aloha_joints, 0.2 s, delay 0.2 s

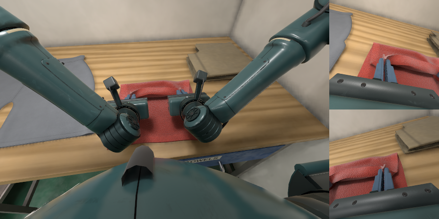R joints 110 25 -131 139 -160 93 131, 440 -114 852, 91 -1 -42, -1 -100 1, 4. L joints 120 4 -134 133 -146 86 145, 442 56 852, 90 0 -43, -1 -100 -1, 5. Torso joints 253. Base. Head -8 50. Camera 106 -11 1177, 64 -9 -77, -14 -99 0
[2.094, 0.070, -2.343, 2.317, -2.545, 1.509, 2.524, 0.05, 1.925, 0.429, -2.293, 2.433, -2.784, 1.618, 2.278, 0.04, 0.253, 0.000, 0.000, 0.000, -0.140, 0.872]

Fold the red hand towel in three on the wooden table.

[2.035, 0.134, -2.296, 2.328, -2.583, 1.562, 2.567, 0.06, 1.894, 0.467, -2.265, 2.440, -2.812, 1.629, 2.355, 0.01, 0.253, 0.000, 0.000, 0.000, -0.140, 0.872]
